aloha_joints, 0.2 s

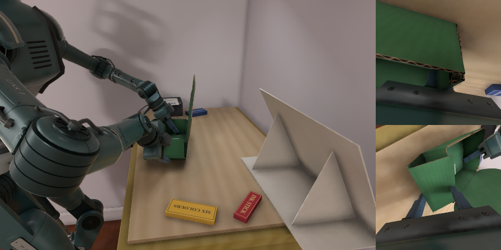R joints 56 49 -91 115 -148 33 -70, 439 -66 855, 46 57 -68, 20 68 71, 62. L joints 49 44 -75 100 35 -56 48, 522 168 817, 52 -15 -84, 27 96 -1, 9. Torso joints 425. Base. Camera 321 -760 1237, 24 89 -39, 96 -27 0
[0.854, 0.772, -1.314, 1.750, 0.616, -0.979, 0.841, 0.08, 0.980, 0.857, -1.590, 2.008, -2.586, 0.581, -1.224, 0.56, 0.425, 0.000, 0.000, 0.000]

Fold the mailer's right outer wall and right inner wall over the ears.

[0.817, 0.767, -1.317, 1.749, 0.529, -0.942, 0.885, 0.07, 0.956, 0.755, -1.532, 2.035, -2.737, 0.829, -1.126, 0.56, 0.425, 0.000, 0.000, 0.000]
